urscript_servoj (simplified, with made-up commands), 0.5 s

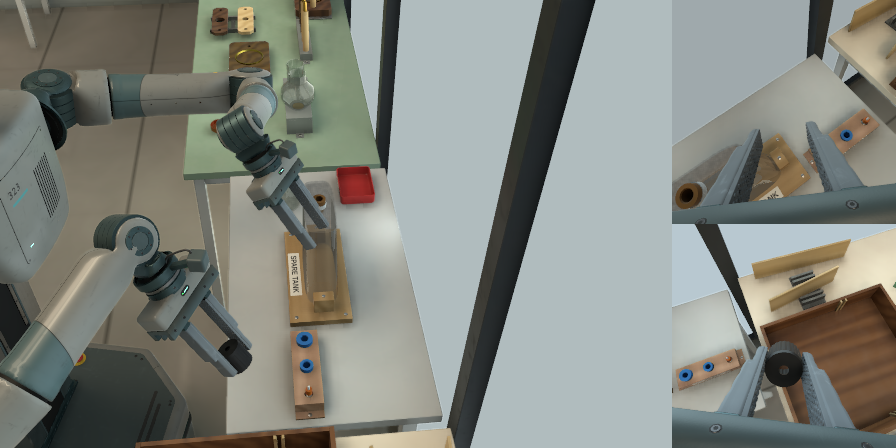R joints 101 58 -74 124 -102 98 -101, 597 -323 363, 53 -8 -85, -27 -96 -8, 40. L joints 82 25 -66 113 -122 97 62, 670 45 283, 55 -15 -82, -27 -96 0, 54. Torso joints 662. Camera 824 -950 1272, -8 72 -69, 99 12 1
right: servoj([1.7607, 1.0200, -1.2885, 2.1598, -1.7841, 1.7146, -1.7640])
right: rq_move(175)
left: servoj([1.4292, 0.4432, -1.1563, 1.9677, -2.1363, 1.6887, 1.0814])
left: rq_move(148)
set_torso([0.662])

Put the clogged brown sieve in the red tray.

right: rq_move(198)
left: servoj([1.4095, 0.6629, -1.0938, 2.0631, -2.0902, 1.7356, 1.1070])
